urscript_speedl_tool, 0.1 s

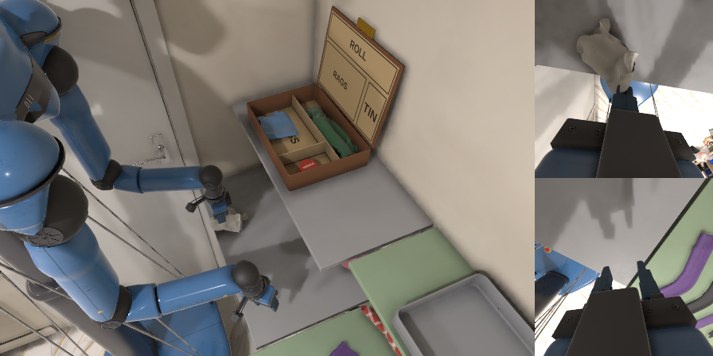R -60 1083 439, 19 98 7, 90 -15 -41, 46. L -220 1060 738, -1 100 1, 36 1 -93, 3. Base. Camera 1196, -4 75 65, 100 5 0

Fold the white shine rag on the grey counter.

speedl(in_tool([0.000, 0.000, 0.000, 0.00, 0.00, 0.00]), a=5) # right
rq_move(129) # right
speedl(in_tool([-0.032, 0.099, 0.078, 0.00, 0.00, 0.00]), a=5) # left
rq_move(254) # left
set_base([0.000, 0.000, 0.00])
